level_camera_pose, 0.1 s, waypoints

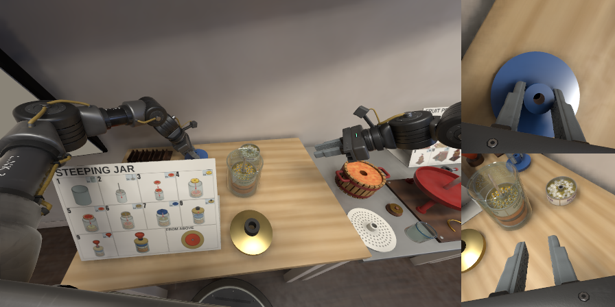R 290 370 379, -69 64 32, 43 1 90, 26. L -166 547 537, 39 91 14, 36 -1 -93, 32. Base. Head 5 45. Camera 578, 0 71 70, 100 0 0
R573592345431564532543501590026 L459637384539591514536499407032 B500500500 E500500

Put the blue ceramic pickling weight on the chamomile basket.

R573592345431565532543501590026 L463616382539591515536500407000 E499500
